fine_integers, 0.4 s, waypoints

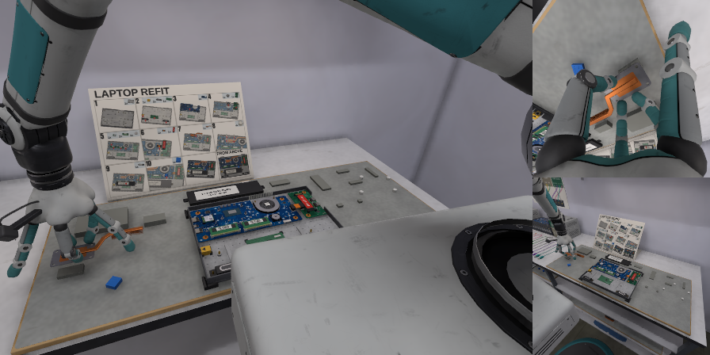R 498 450 70, 0 0 -100, 100 9 0, 34, tips 0 -24 146, 95 -30 143, 15 21 146, -14 21 146, -90 -29 145. Base. Camera -2 248 501, 81 -27 -52, -29 -96 5
49783,45028,6951,-21144,-23212,-18,3435,0,-2397,14610,9503,-3046,14322,1517,2140,14602,-1390,2117,14614,-8969,-2885,14488,0,0,0

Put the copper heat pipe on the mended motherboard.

53699,31295,8659,-21294,-23186,29,2019,0,-1683,14288,9988,-3195,13974,1162,1589,14352,-1031,1436,14306,-9012,-2901,14447,-3,-12,-3
